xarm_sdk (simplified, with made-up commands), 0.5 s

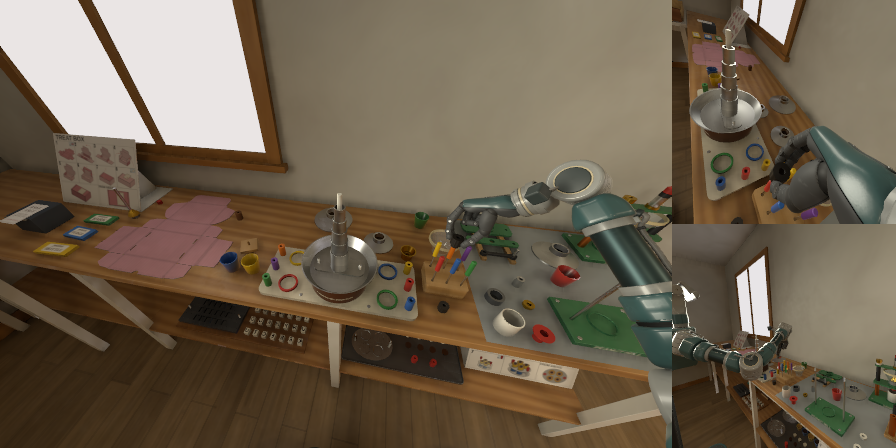R 576 -182 224, -22 22 -95, 70 71 0, 19, tips 16 29 124, 24 64 125, 6 64 126, -10 42 56, -22 41 51. Base. Camera 136 15 606, 73 18 -66, 23 -97 0
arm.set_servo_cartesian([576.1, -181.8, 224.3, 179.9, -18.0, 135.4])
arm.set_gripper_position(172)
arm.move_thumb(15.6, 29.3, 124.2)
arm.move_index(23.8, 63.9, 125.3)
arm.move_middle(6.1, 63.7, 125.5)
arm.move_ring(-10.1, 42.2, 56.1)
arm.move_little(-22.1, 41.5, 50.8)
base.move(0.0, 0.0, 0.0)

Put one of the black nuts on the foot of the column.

arm.set_servo_cartesian([563.5, -65.1, 185.0, 180.1, -18.1, 128.6])
arm.set_gripper_position(44)
arm.move_thumb(15.6, 41.3, 121.2)
arm.move_index(22.4, 56.7, 123.4)
arm.move_middle(5.6, 56.4, 122.4)
arm.move_ring(-10.1, 42.8, 56.0)
arm.move_little(-21.7, 41.5, 50.7)
base.move(0.0, -0.1, 0.0)
